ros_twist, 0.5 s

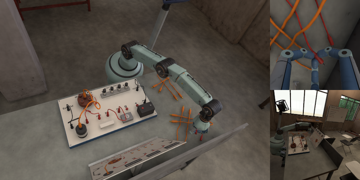R 666 119 47, 4 0 -100, 94 -34 4, 9, tips 0 -10 131, 14 7 132, -11 6 130. Base. Camera 899 -519 1047, -52 34 -79, 43 90 10

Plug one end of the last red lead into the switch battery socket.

twist: {linear: {x: 0.023, y: -0.055, z: 0.172}, angular: {x: -0.32, y: -0.35, z: 0.10}}
gripper: {position: 0.000}
thumb: {thumb_x: 0.000, thumb_y: 0.000, thumb_z: 0.000}
index: {index_x: -0.002, index_y: -0.002, index_z: -0.002}
middle: {middle_x: 0.000, middle_y: 0.000, middle_z: 0.000}
cmd_vel: {linear: {x: 0.000, y: 0.000}, angular: {z: 0.000}}
